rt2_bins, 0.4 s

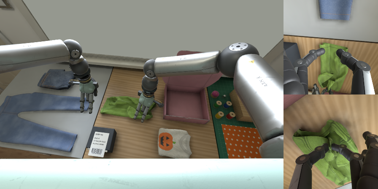R 469 -24 50, -10 6 -99, -85 51 12, 1, tips 0 -11 144, 23 78 145, 0 7 144, -23 84 143. L 514 278 112, -8 2 -100, 99 -15 -8, 25, tips 0 22 145, 23 -103 129, 0 -21 146, -23 -101 130. Base. Head 0 57. Camera 126 1 749, 54 0 -84, 0 -100 0

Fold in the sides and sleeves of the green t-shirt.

0 126 129 118 128 128 128 255 128 128 128 128 128 128 128 128 128 128 128 128 128 128 128 128 128 128 203 128 128 128 128 128 128 128 128 128 128 128 128 128 128 128 128 128
